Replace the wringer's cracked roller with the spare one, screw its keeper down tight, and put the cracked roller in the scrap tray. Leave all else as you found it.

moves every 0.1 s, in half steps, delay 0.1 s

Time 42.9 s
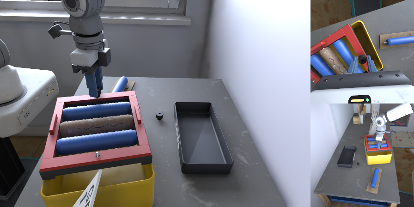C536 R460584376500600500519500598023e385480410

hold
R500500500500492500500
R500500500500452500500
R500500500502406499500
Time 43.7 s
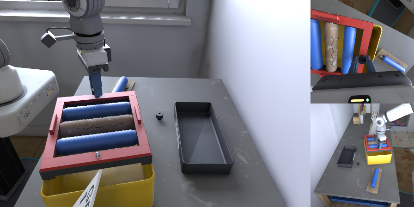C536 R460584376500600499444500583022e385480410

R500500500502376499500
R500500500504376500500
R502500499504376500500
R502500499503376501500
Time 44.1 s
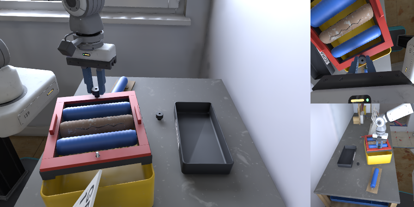C536 R460584376500600499400500508022e385480410

R502500499503376501500
R500500500503376501500
R500500500503376501500
R500500500503376501500
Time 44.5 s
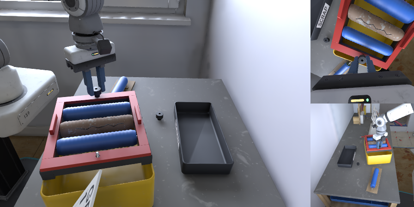C536 R460583376501600499431500427022e385480410

R500500500503376501500
R500500500501376502500
R500500500501376502500
R500500500501376502500
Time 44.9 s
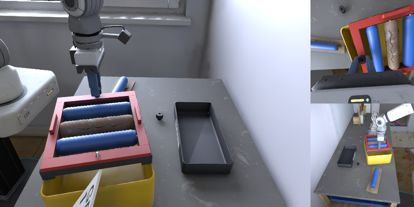C536 R460583376501600499514499401022e385480410

R500500500501376502500
R500500500501376502500
R500500500501376502500
R500500500501376502500
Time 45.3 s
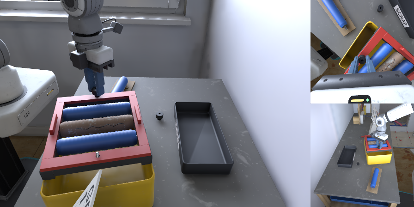C536 R460583376501600500586499449022e385480410

R500500500501376502500
R500500500501376502500
R500500500500376500500
R500500500500384500500
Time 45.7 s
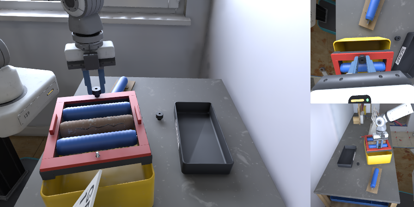C536 R460583376501600500594499535022e385480410

R500500500500426500500
R500500500500470500500
hold
hold
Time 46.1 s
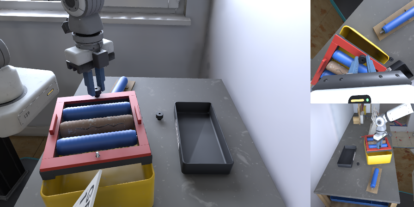C536 R460583376500600500561500579022e385480410

R500500500500502500511
hold
hold
hold
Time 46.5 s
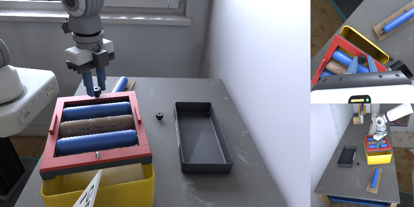C536 R460583376500600500561500579033e385480410

R500500500500508500500
R500500500500546500500
R500500500500590500500
R500498500499614503500
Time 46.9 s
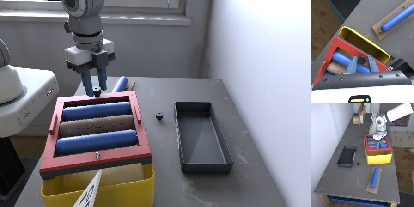C536 R460583376500600500571500571033e385480410

R500498500499618503500
R500500500498618501500
R500500500500618500500
R500500500500618500500
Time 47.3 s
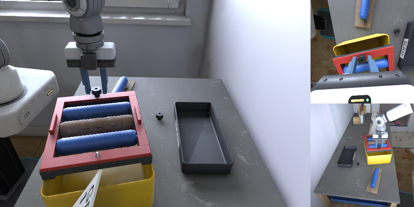C536 R460583376500600500600500495033e385480410

R500500500498618501500
R500500500498618501500
R500500500500618500500
R500500500500618500500
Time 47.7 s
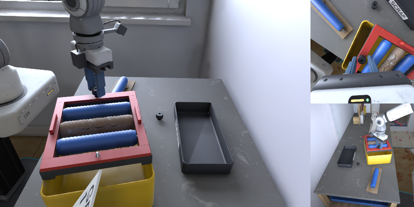C536 R460583376500600500562500421033e385480410

R500500500500620500500
R500498500498620501500
R500498500500618500500
R500500500500618500500
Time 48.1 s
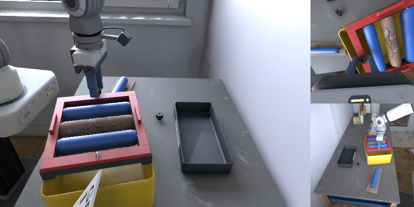C536 R460583376500600500480500402033e385480410

R498500501501618502500
R498500501501618502500
R500500500500618500500
R500500500498618501500
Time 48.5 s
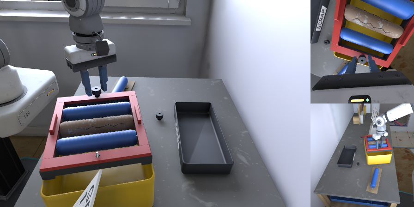C536 R460583376500600500413500450033e385480410

R500500500498618501500
R500500500500618500500
R500500500500618500500
R500498500500618500500
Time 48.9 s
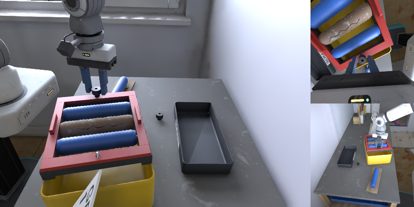C536 R460584376500600500405500533033e385480410

R500500500498610501467
R500500500498572501500
R500500500500528500500
hold
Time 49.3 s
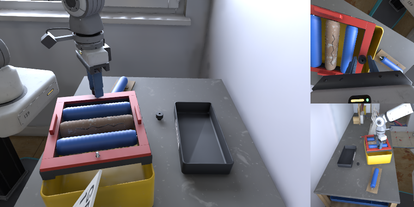C536 R460583376500600500451500587032e385480410

hold
hold
R500498500500492500500
R500498500500452500500
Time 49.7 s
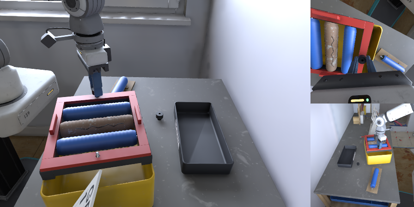C536 R460583376500600500453500588024e385480410

R499498498500408500500
R499498498502386499500
R499498498502384499500
R499498498502382499500
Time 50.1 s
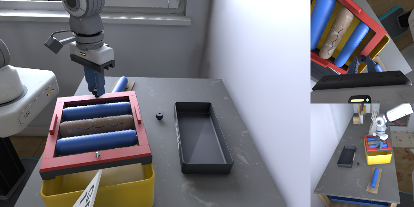C536 R460583376500600500414500551024e385480410

R500498500502382499500
R502498499502382499500
R502498499502382499500
R502498499502380499500
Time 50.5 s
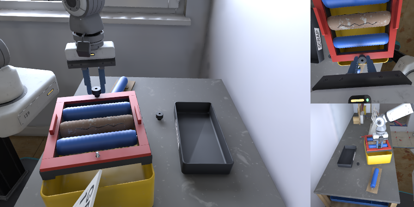C536 R460583376500600499405499469024e385480410

R500498500503380501500
R500498500503382501500
R500498500503382501500
R500498500503382501500
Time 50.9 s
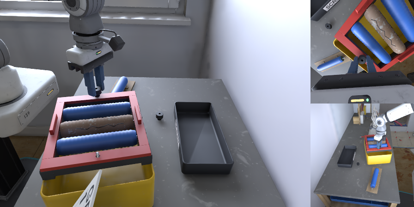C536 R460583376500600499461499408024e385480410

R500498500503382501500
R500498500503382501500
R500498500504382502500
R500498500504382502500
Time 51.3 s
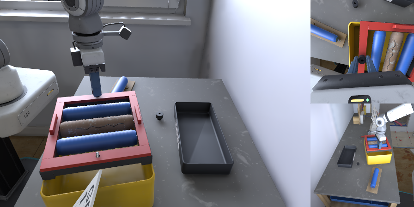C536 R460583376501600499544499410024e385480410

R500498500504382502500
R500498500503380501500
R500498500501380502500
R500498500501382502500
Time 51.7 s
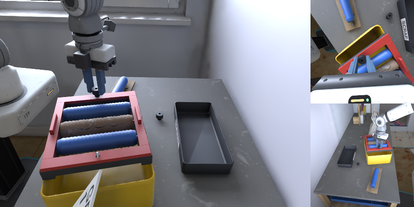C536 R460583376501600499597499475024e385480410

R500498500501382502500
R500498500501382502500
R498498501501390502500
R498498501501428502500
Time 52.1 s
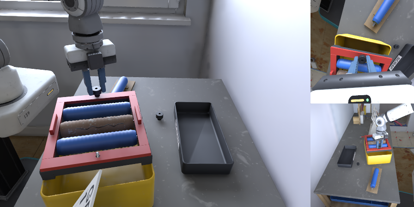C536 R460583376501600500582499557024e385480410

hold
hold
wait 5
R498498501501500502510
hold
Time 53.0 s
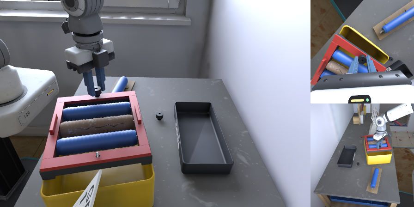C536 R460583376501600500561499579024e385480410

hold
hold
R500500500498524501500
R500498500498570501500
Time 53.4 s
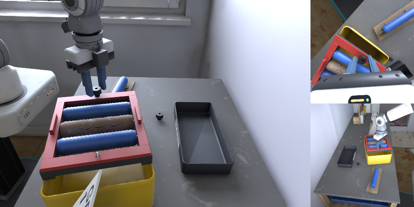C536 R460583376500600500561500579034e385480410

R500498500500606500500
R500500500500618500500
R500500500500618500500
R500500500500618500500
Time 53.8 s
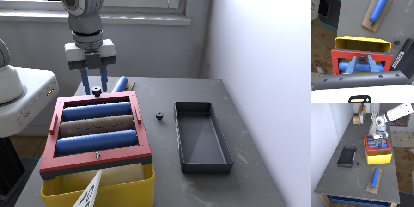C536 R460583376500600500596500527034e385480410

R500500500501618502500
R500500500499618503500
R500500500498618501500
R500498500498618501500
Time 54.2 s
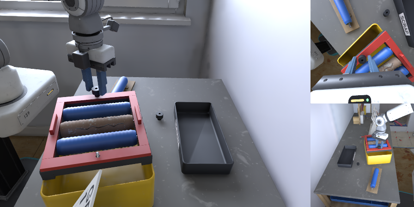C536 R460583376500600500583500445034e385480410

R498498501500618500500
R500500500500618500500
R500500500500618500500
R500500500500618500500
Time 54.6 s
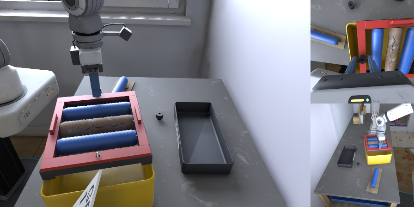C536 R460583376500600500513500401034e385480410

R500500500500620500500
R500500500499620503500
R500500500501618502500
R500500500500618500500
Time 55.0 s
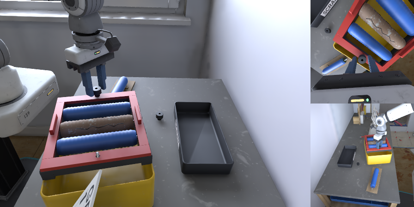C536 R460583376500600500433500426034e385480410

R498498501498618501500
R500498500498618501500
R502500499500618500500
R500500500500618500500
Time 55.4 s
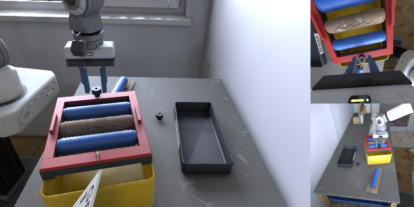C536 R460583376500600500400500501034e385480410

R498500501500618500500
R500500500498618501500
R499500498498592501466
R500500500500548500500
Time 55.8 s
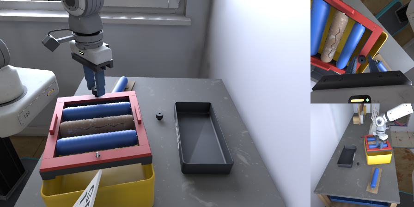C536 R460583376500600500435500576034e385480410

hold
hold
hold
hold
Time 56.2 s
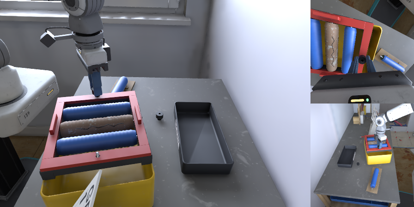C536 R460583376500600500453500588022e385480410

R500498500500474500500
R500498500500428500500
R500498500500394500500
R500498500500384500500
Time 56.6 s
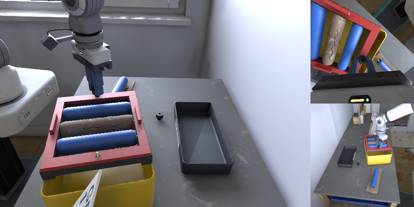C536 R460583376500600500427500568022e385480410

R498498501502382499500
R498498501502382499500
R498498501502382499500
R498498501502382499500
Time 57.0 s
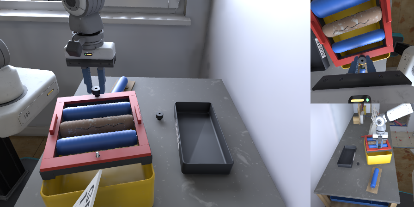C536 R460583376500600500401500490022e385480410

R498498501502382499500
R498498501502382499500
R498498501502380499500
R498498501502380499500
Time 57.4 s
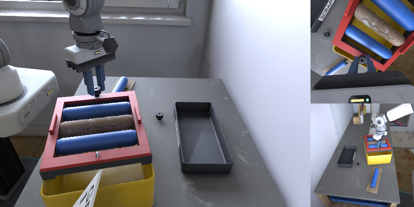C536 R460583376500600499442499418022e385480410

R498498501503382501500
R498498501504382500500
R498498501504382500500
R500498500503382501500
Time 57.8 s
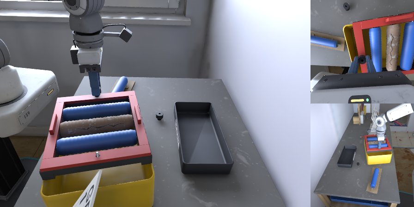C536 R460583376500600499524499403022e385480410

R500498500503382501500
R500498500503382501500
R499498498503382501500
R499498498503380501500
